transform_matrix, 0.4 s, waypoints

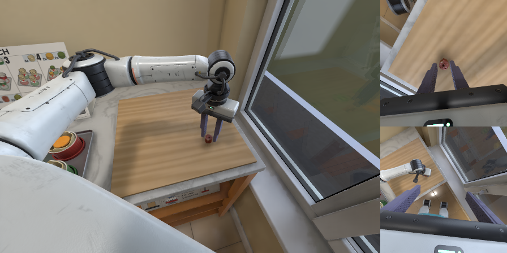R 348 -51 535, 34 0 -94, 0 -100 0, 128. L 476 111 42, 0 0 -100, 7 100 0, 36. Head 25 48. Camera 141 33 463, 61 28 -74, 42 -91 0
right matrix: 0.941 0.000 0.340 0.348 0.000 -1.000 0.002 -0.051 0.340 -0.002 -0.941 0.535; gripper: 0.128
left matrix: -0.997 0.072 0.001 0.476 0.072 0.997 0.000 0.111 -0.001 0.000 -1.000 0.042; gripper: 0.036
head: 0.437 0.838

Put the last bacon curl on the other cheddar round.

right matrix: 0.941 0.000 0.340 0.348 0.000 -1.000 0.002 -0.051 0.340 -0.002 -0.941 0.536
left matrix: -0.997 0.072 0.001 0.476 0.072 0.997 -0.001 0.110 -0.001 -0.001 -1.000 0.026; gripper: 0.031
head: 0.435 0.839
